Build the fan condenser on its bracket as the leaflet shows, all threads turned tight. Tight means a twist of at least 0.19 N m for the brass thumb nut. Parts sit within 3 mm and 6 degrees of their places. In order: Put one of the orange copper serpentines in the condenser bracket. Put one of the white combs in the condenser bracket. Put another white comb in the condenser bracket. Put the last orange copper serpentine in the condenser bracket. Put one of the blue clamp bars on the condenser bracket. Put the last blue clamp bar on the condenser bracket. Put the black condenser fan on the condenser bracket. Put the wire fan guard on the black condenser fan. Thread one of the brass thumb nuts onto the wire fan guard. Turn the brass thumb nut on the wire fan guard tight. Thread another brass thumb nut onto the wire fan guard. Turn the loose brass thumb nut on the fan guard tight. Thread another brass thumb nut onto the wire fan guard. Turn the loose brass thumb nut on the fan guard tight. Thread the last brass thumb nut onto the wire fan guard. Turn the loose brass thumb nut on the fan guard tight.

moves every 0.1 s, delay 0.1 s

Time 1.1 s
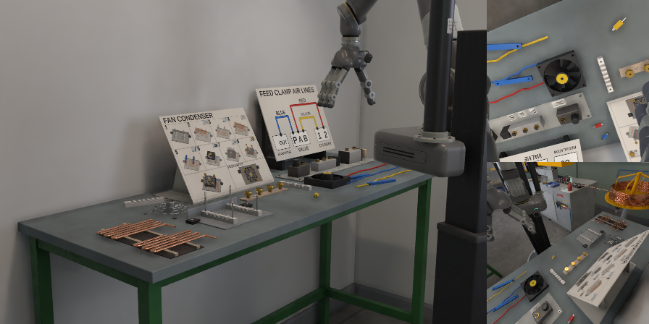C511 R590540734500600500410500457152t500408676i530590678m500590678r470590678e619432648

hold
B504500504
B515500515
B530501529
B543502541
R497501502 B551502548
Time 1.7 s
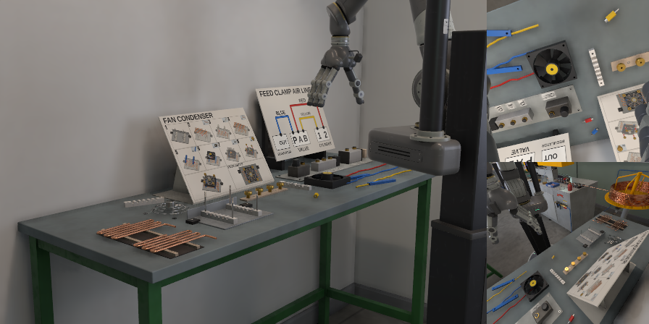C511 R578540738500600500412500452152t500408676i530590678m500590678r470590678e615432653

R498500500 B556502552
B556503554
B551502550
B543502540
B532501530
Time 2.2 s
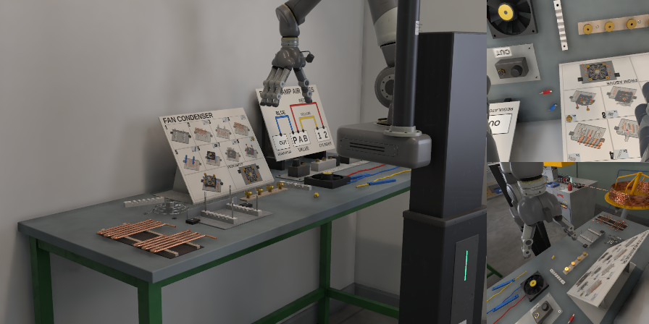C511 R539541750500600500423500436152t500408676i530590678m500590678r470590678e592432673

R502499499 B517501516
R503499500
hold
hold
hold
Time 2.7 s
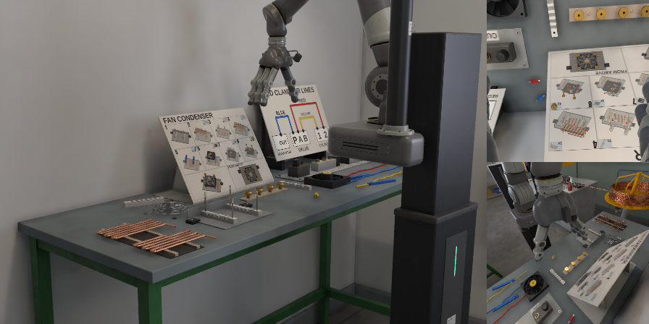C511 R531540751500600500426500433152t500408676i530590678m500590678r470590678e584432678

hold
hold
B500500500
Rt500495498i500505498m500505498r500505498
Rt500486491i500514492m500514492r500514492
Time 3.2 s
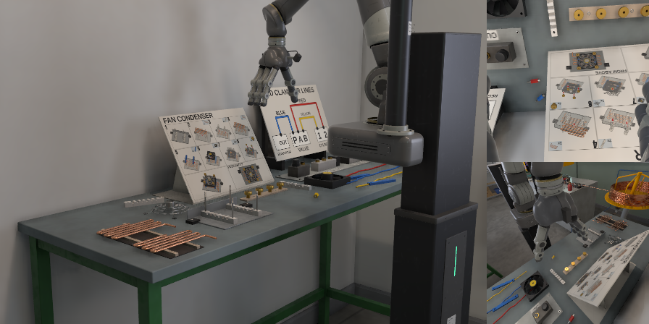C511 R531540751500600500426500433152t500408676i530590678m500590678r470590678e584432678

Rt500478485i500520488m500520488r500520488
Rt500477482i500519488m500519488r500519488
Ri500517488m500517488r500517488
Rt500490491
hold
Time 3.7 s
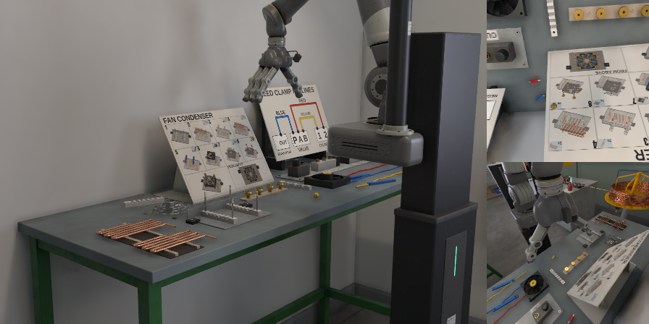C511 R531540751500600500426500433152t500385660i530612665m500612665r470612665e584432678

hold
R493505490t500505505i500496502m500496502r500496502
R484510479500499500500t500512511i500488508m500487508r500487508
R475514468500498500500t500513511i500488508
R470517459500498500500t500516511i500489507m500489507r500489507
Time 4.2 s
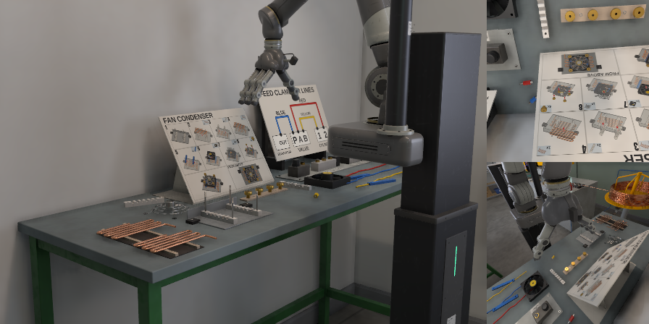C511 R527543747500600500426500432152t500384660i530614663m500614663r470614663e584432677

R467519455500498500500t500515510i500489507m500488508r500488508
R465520454500498500500t500507505i500488508m500489508r500489508
R464521453500498501500t500504503i500494504m500491506r500491506
R464521453499497501500t500504502i500495503m500495503r500495503
R465520453t500505502i500499500m500499500r500499500
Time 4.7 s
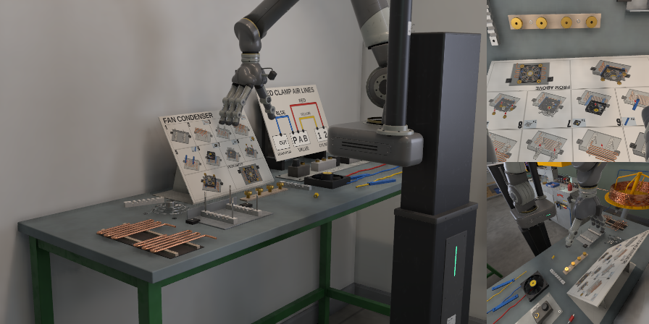C511 R508553722501600500429501430152t500400672i530597674m500597675r470597675e577433674

R465520453500498501500t500509504i500497501m500498501r500498501
R464521452500497501500t500501500i500499500m500499500r500499500
R464521452t500506503i500497502m500496502r500496502
R464520453499498501500t500512505i500493503m500492503r500492503e471512488
R465520453499497501500t500517507i500491504m500491504r500491504
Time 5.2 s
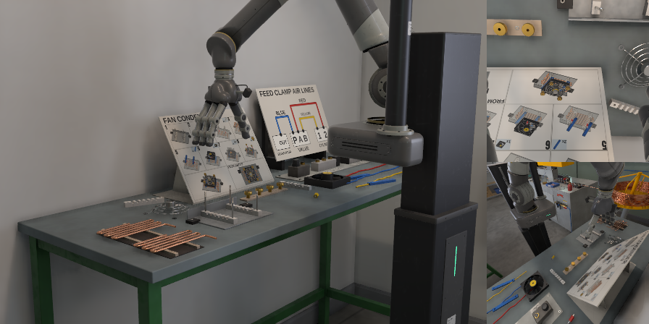C511 R486566693501600500432500427152t500407675i530594676m500593676r470593676e564438671

R465521453t500495498i500501500m500503499r500503499
R464521453500498501500m500506498r500506498
R464520454500497501500
R464520454
R464521453499498502500
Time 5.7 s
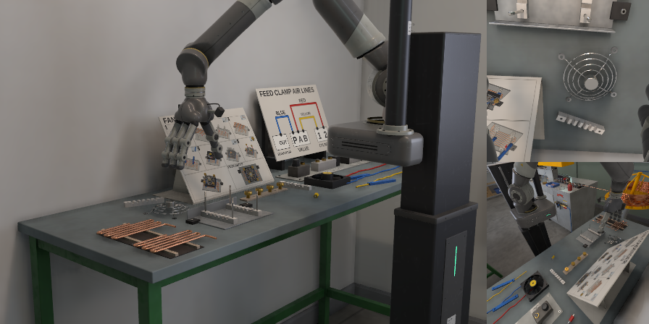C511 R466578667501600500435500424152t500405675i530593676m500593677r470593677e546448663

R465521453499497502500
R465520454e473530477
R464520453500498501500e473533475
R464521453500498501500e474536477
R464521455499498501500e476539478
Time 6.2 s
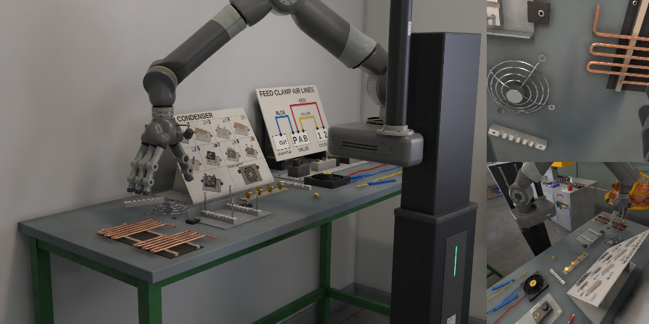C511 R446590640500600500438500421152t500404674i530594676m500594676r470594676e529464651

R467519458499498501500
R470517463499498502500
R479516474499498502500
R488514487
R494508496
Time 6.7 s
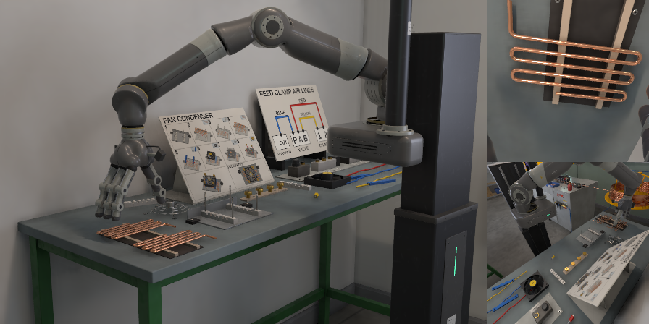C511 R431599621500600499441499419152t500404674i530594676m500594676r470594676e518486640

R498502500500500501500
hold
hold
hold
hold
R500499501
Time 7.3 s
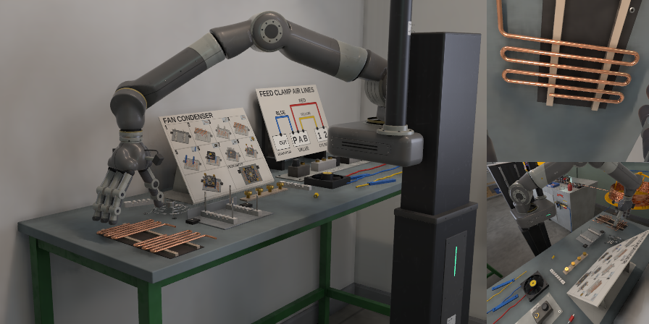C511 R430602620499600499441498419152t500404674i530594676m500594676r470594676e517489640

hold
hold
hold
R500509500
R499517500500501500500
R499520500
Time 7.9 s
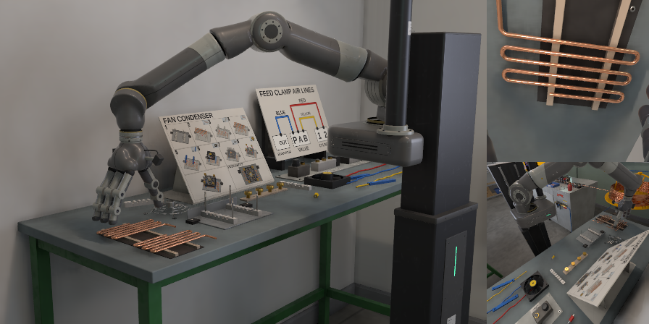C511 R430603620499600499441498419152t500404674i530594676m500594676r470594676e517490640

R500518500
R501516500
R500514500
R500512500
R500508500
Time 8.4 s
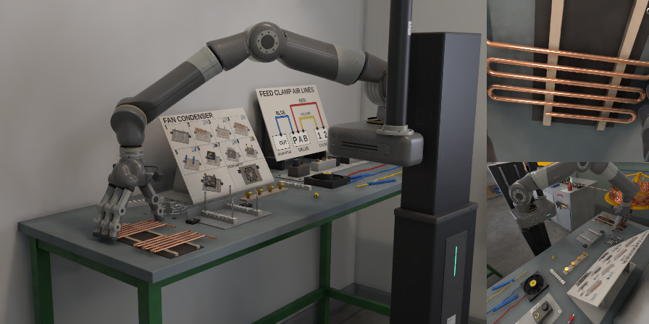C511 R429613620499600499440499420152t500404674i530594676m500594676r470594676e514496639

R501505500
hold
hold
R501503501t500513503i500491502m500491502r500491502
R501502501t500517503i500488502m500488502r500488502
hold
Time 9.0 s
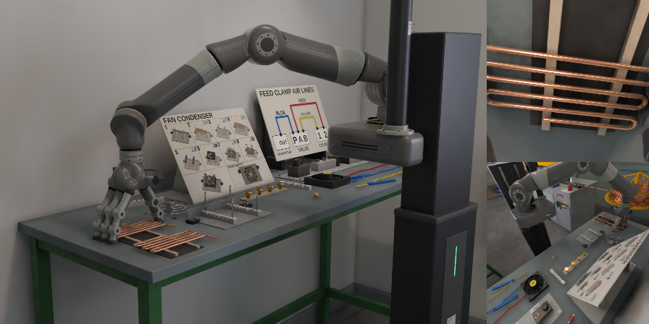C511 R429614620499600499440499420152t500404674i530593676m500593676r470593676e514497639

Rt500508502i500499501m500487501r500487501
Rt500506504i500496502m500498502r500499501
Rt500511505i500493503m500496502r500497502
Rt500517507i500491503m500495503r500497503
R500502500m500493503r500495502
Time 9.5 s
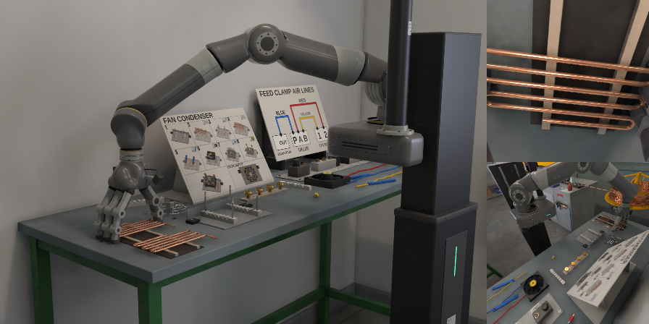C511 R429614620499600499440499420152t500408674i530588677m500587678r470585678e514497639

R500498500t500516505i500491503m500492503r500494502
R501492500
R502481501m500492502
R506471504
R520469511
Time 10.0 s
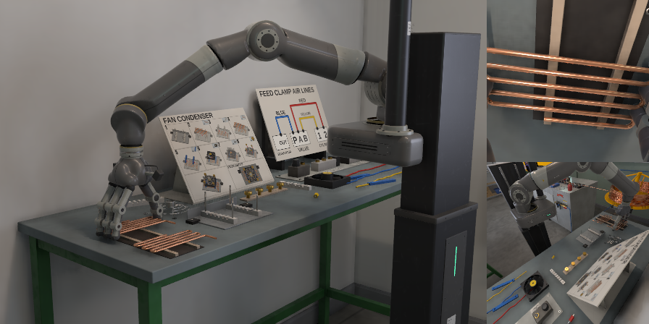C511 R430611620499600499440499420152t500410676i530588678m500586678r470584679e515493640

R535471519
R543473524
R546475526t500514504i500490503
R547479527e531457511
R548481527e531461510
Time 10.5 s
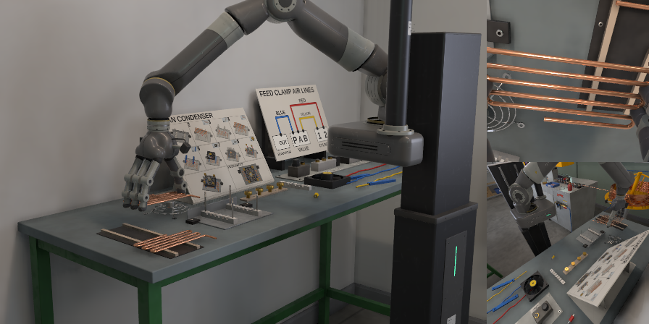C511 R448594630498600498440498420152t500410676i530588678m500586678r470584679e528467646

R550485527e531466513
R551490528
R551495529
R550497528
R546500526501500498500
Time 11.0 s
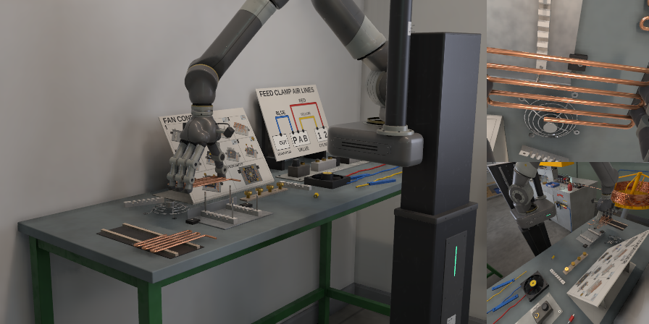C511 R476587645498600498440498420152t500410675i530588678m500586678r470584679e546448654

R539502522
R526508515
R513512508
R504509503
hold
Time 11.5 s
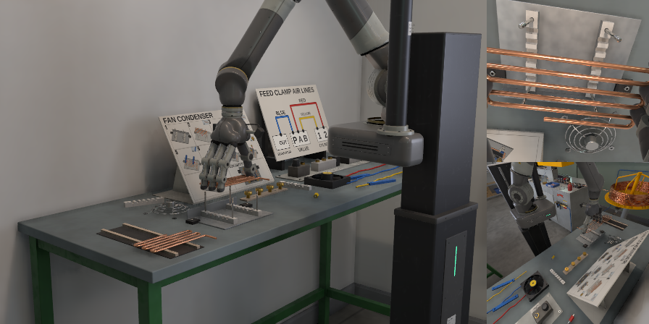C511 R494590655499600499440499420152t500410675i530588678m500586678r470584679e554442658

hold
hold
hold
hold
R500500499
hold
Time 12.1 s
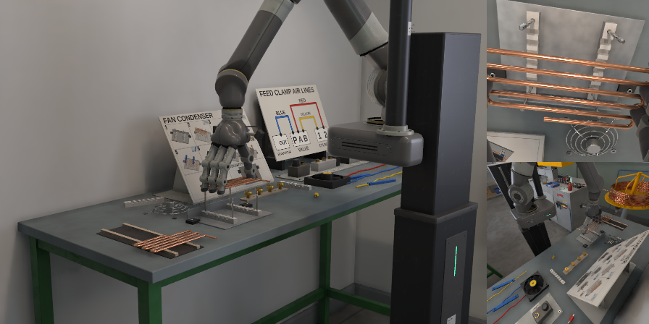C511 R494591655500600499440499420152t500410675i530588678m500586678r470584679e553443658

hold
R501500500
R501500500t500513504i500489503m500491503
hold
R500505499
R502514498501500500500
R502520498
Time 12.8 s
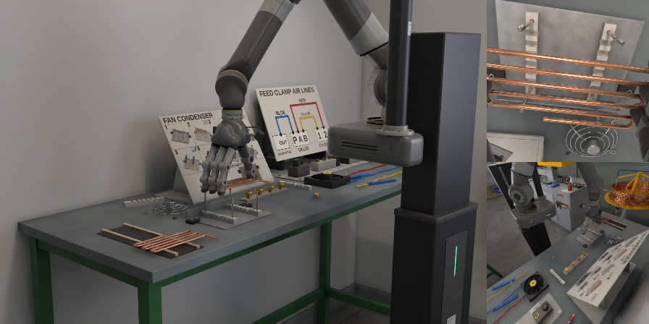C511 R494592655500600499440499420152t500410675i530587678m500586678r470584679e553443658

R501523499
R501524500
R501524501
R500521500
R500516500
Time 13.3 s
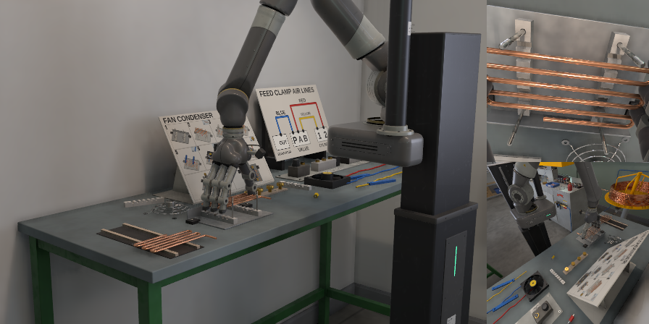C511 R495605655500600500440500420152t500410675i530587678m500586678r470584679e543450657

R500510500
R500507500
R500506500
R500506500
R500504500
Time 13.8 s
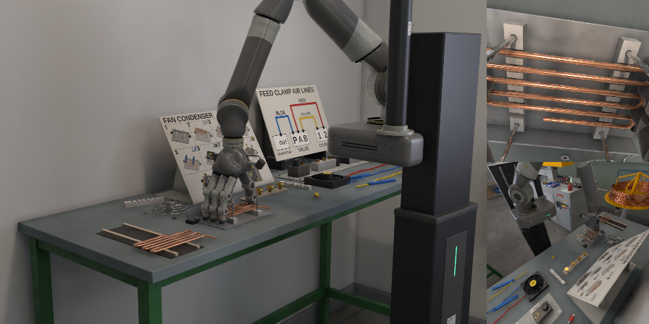C511 R495611654500600500440500420152t500410675i530587678m500586678r470584679e539454657

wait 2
R501501500t500507502i500495501m500496501r500498500
Rt500501500i500500501m500500501r500499500
Rt500499500i500502500m500502500r500502500
Rt500498500i500503500m500503500r500503500
Rt500496500i500503500m500503500r500504501
Rt500496500i500505499m500505499r500507499
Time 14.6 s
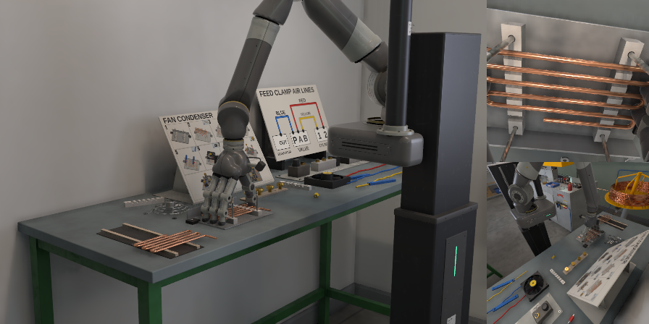C511 R495612655499600500440499420152t500408674i530589677m500588678r470586678e538454657

R500500500501500500500t500496499m500505498r500507498
Rt500499499i500501499m500504498r500506497
Rt500501500
Rm500500499r500500499
Rm500499500r500499500
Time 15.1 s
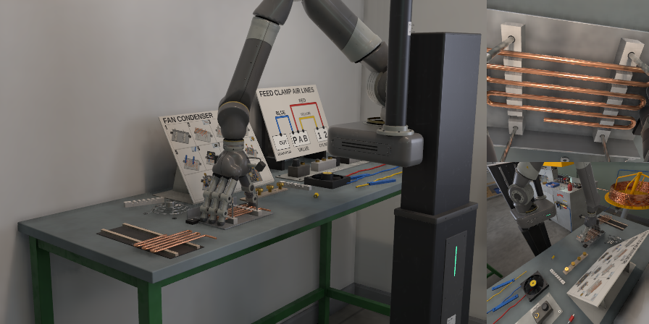C511 R495612654499600501440500420152t500404674i530593676m500594676r470595676e538454657

hold
Rm500500501r500499501
hold
R500495500
R500485500
R501473500
R501463500e526479500
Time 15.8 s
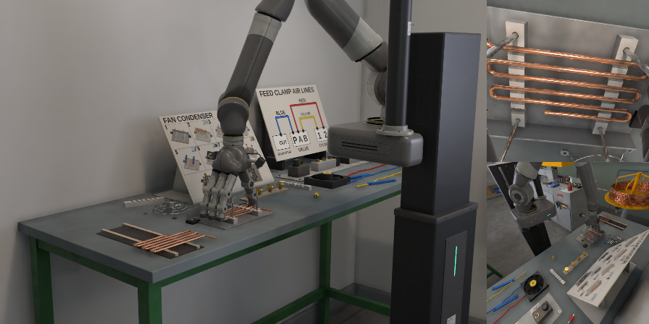C511 R495608654499600501440500420152t500404674i530593676m500594677r470593677e540452657

R500458500e529477500
R500457500499500499500e530479501
R500462501e526484502
R499471500
R499482500
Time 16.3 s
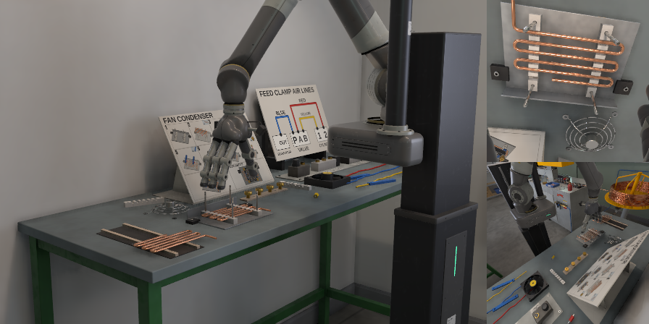C511 R495586655499600500440499420152t500404674i530593676m500594677r470593677e556441657

R500493500
R500499500
hold
hold
R506502511500505500500t500509502i500494502m500489501r500491501
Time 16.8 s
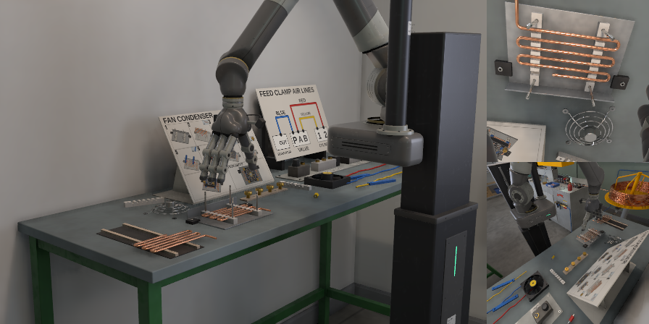C511 R495583654500600500440500420152t500404674i530593676m500594677r470593677e560439657

R512504523500511500500t500513502i500490502m500485501r500488501
R518506534500516500500i500491502m500488501r500489501
R523507542500520500500t500504500i500494501
R525508548500523500500t500501500i500495500m500499500r500497500
R527509550500524500500t500501500
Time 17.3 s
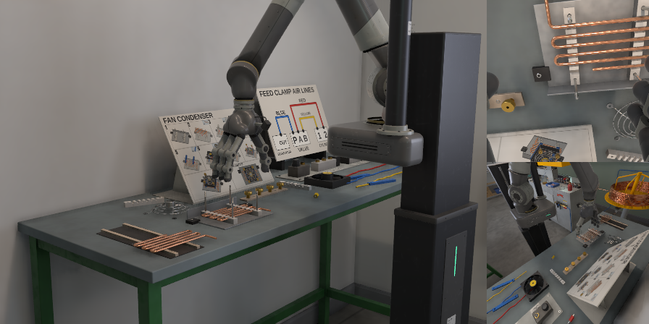C511 R504586671500600500420500439140t500416676i530583678m500580678r470580678e562438661

R528509551500525500500t500503500i500497500
R528509551500525500500t500501500i500501500m500499500
R527509551500524499500t500504501i500498500m500497500r500497500
R527509551501524499500t500501500i500499500m500499500r500499500
R528510551501524500500t500506501i500496500m500498500r500498500e496505517
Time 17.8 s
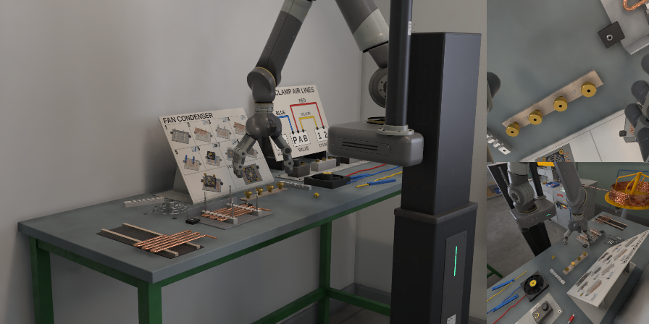C511 R519591700500600499401500483135t500418677i530579678m500577678r470577678e564438672

R528509551501525500500t500500499i500500499m500502500r500502500e496506520
R527509552501525500500i500501500e496507524
R527509551500524500500e496509526
R528509551500524500500i500501500
R527509550501524499500
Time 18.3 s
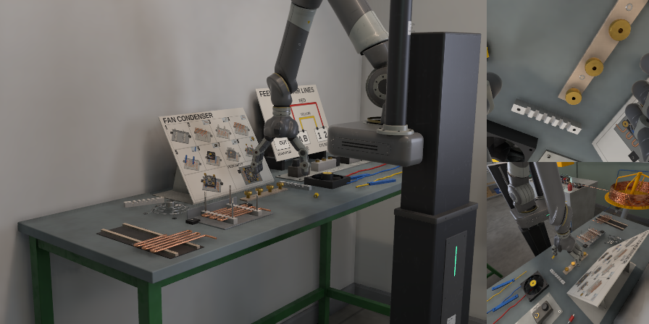C511 R534596725500600499404500527136t500420676i530579678m500579678r470579678e562441685

R525508546501522499500
R521508540501519500500
R515510528501513500500
R509511516500507500500
R503507506500503500500
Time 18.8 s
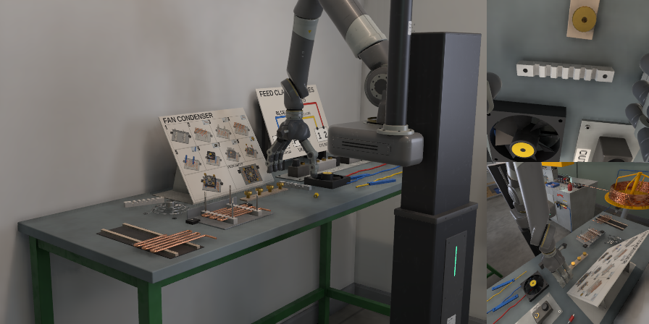C511 R547602749500600499421501562136t500419676i530579678m500579678r470579678e560448699

R501502501501501500500
hold
hold
R501509499
R502517499
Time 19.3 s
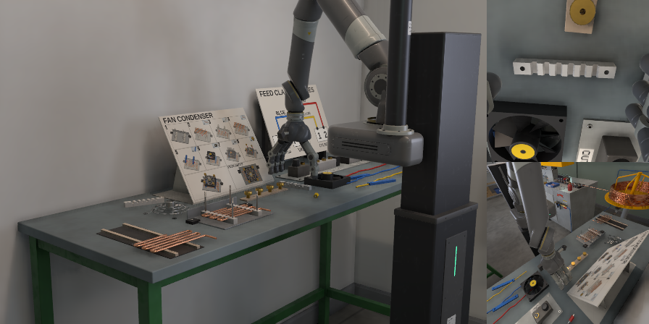C511 R547603750500600500423500563136t500419676i530579678m500579678r470579678e560449701

R502518500
R500515500
R500512499
R500510499
R500505500
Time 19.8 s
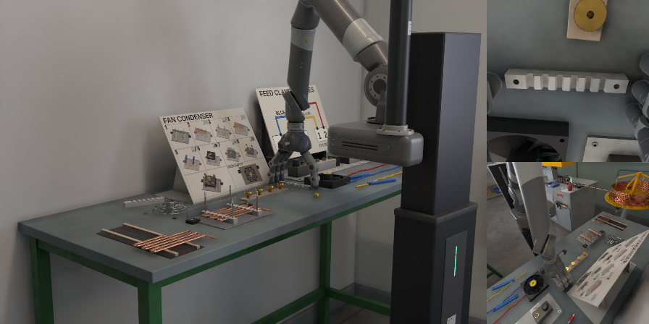C511 R548612750500600500422500563136t500419676i530579678m500579678r470579678e558454707

hold
hold
Rt500505500i500496500m500496500r500496500
Rt500506500i500490500m500490500r500490500
Rt500505500i500495500r500495500
Ri500495500m500496500r500495500
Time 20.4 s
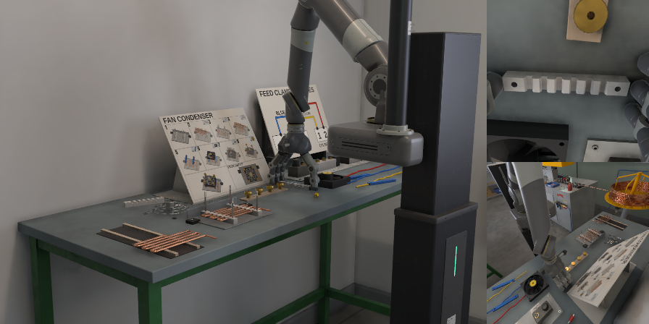C511 R548613750500600500422500563132t500421676i530577678m500577678r470577678e558455708

Rt500498500i500499500m500501500r500501500
Rt500501501i500498500m500499500r500498500
Rt500504502i500497501m500497501r500497501
Rt500506501i500496500m500495500r500495500
Ri500496500
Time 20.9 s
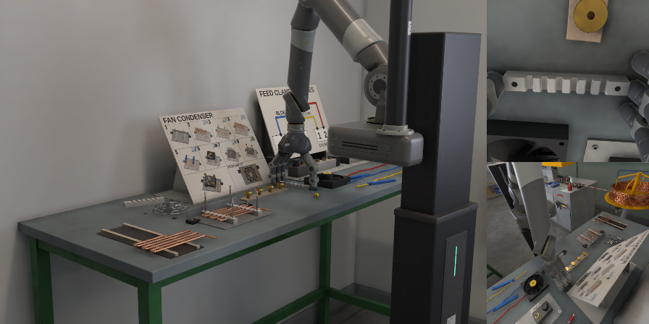C511 R548613750500600500422500563124t500424677i530570678m500572678r470571678e558455707

Rt500505500m500495500
Rt500505500i500498500m500493501r500498500
Rt500506500i500498500m500492501
Ri500497500m500491501r500498500
hold
R500499500m500493501
R500495500t500504501i500500501
R500490500500499500500t500503501m500494501
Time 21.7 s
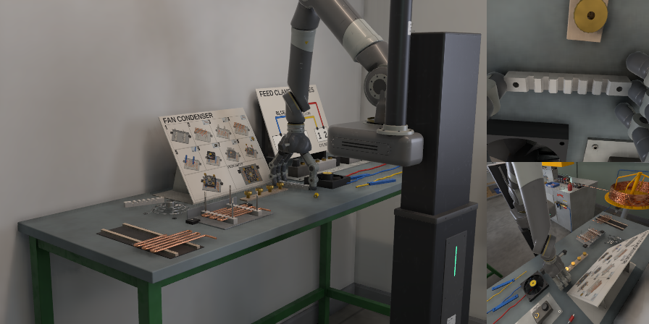C511 R548612750500600500422500563122t500426676i530565678m500572678r470566678e558455707

R500487500500493500500t500502500
R499487500500486500500t500502500
R498492501500478500500t500502500m500495500r500501500
R498498501500473500500i500500499
R499503501500475500500t500502500
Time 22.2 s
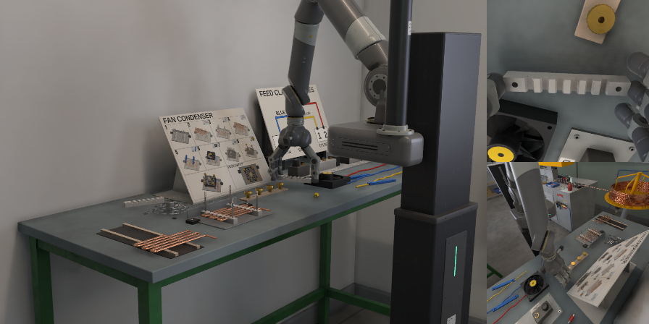C511 R547607750500600500408500540123t500425676i530566679m500571678r470566678e561451705

R499506500500480500500m500496501
R499508499500488500500i500501500
R499509500
R499509500t500502501
R500508500
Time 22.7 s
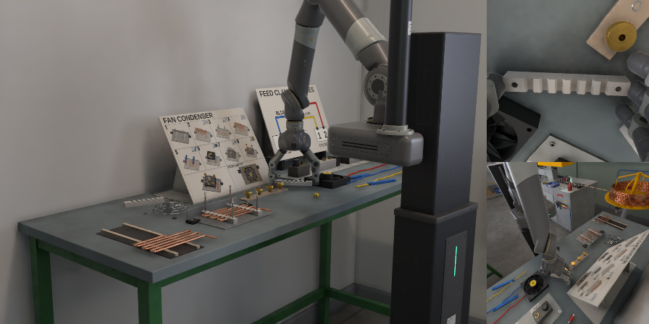C511 R547611750500600500401500516123t500424675i530567678m500571678r470567678e563453709

R501505500
hold
hold
Rt500501500m500498500
Rt500500499m500500501
R500500500500499500500t500498500i500502500m500502500r500502500
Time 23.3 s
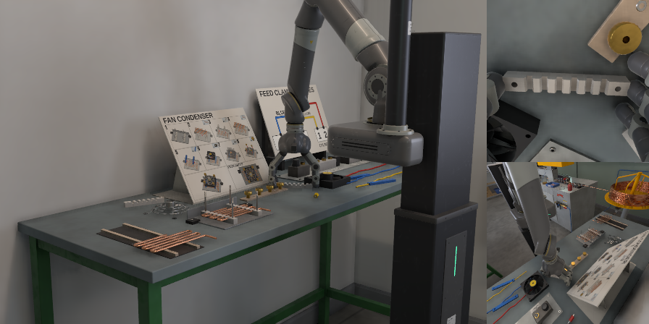C511 R547613750500600500401500516124t500424676i530567678m500571678r470567678e563454711

Rt500497500i500503500m500503500r500503500
Rt500496500i500505500m500504500r500505500
Rt500493500i500511500m500507500r500510500
Rt500496500m500505500r500510500
Rt500499501r500507500
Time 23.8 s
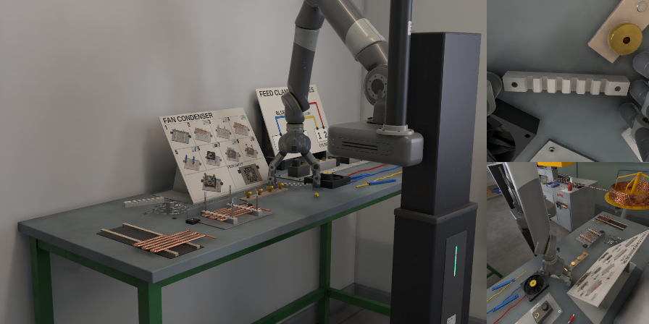C511 R547613750500600500401500515133t500419675i530572678m500576678r470572678e563454711

hold
hold
Rt500501500
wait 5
R500494500e499497494
R500483500
R500476500
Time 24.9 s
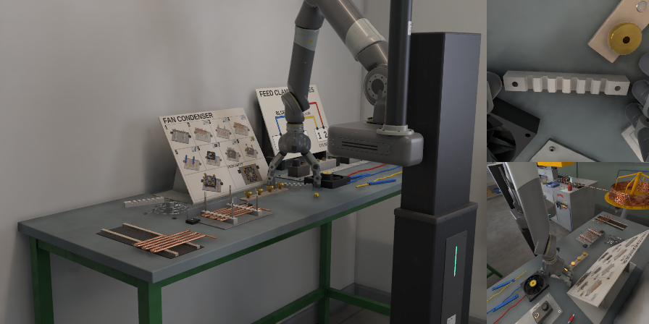C511 R547612750500600500401500515136t500419676i530579678m500579678r470579678e563453710

R500475500
R501482500
R500492500
hold
R500500500
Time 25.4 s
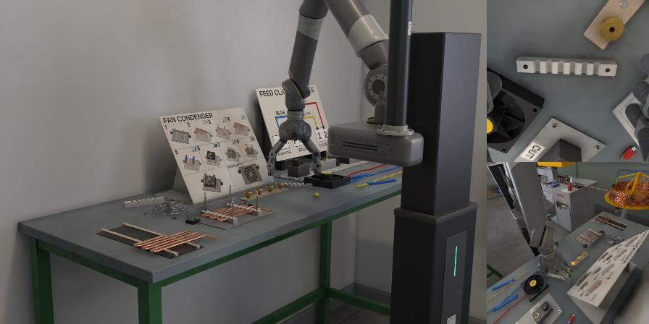C511 R547601750499600501401499515136t500419676i530579678m500579678r470579678e566447703

hold
Rt500499500i500503499r500503499
Rt500496501i500512497m500504501r500512497
Rt500492501i500531489m500508501r500531489
Rt500494501i500534486m500510500r500534486
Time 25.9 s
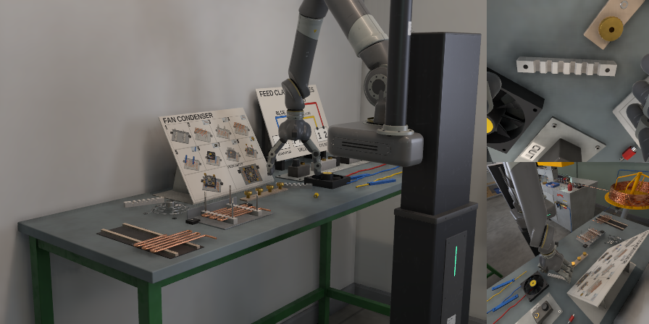C511 R547601750500600500401500515137t500419676i530580678m500579678r470580678e566447703

Rt500493500i500533482r500532482
Rt500495499r500519487
Ri500511492m500501500r500511492
Rr500504497
Rr500501499
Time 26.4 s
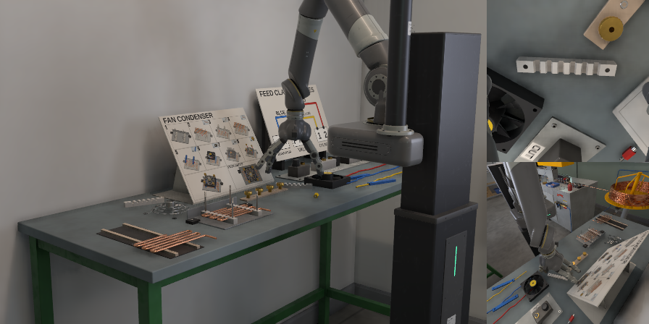C511 R547602750500600500401500515152t500408676i530625657m500590678r470625657e566447703

R500498500500502500500t500509500m500491500
R500494500500504500500t500512500m500488500
R500493500500506500500t500512500m500489500
R500496500500509501500t500509499m500489499
R500498500500511501500t500508500m500489500
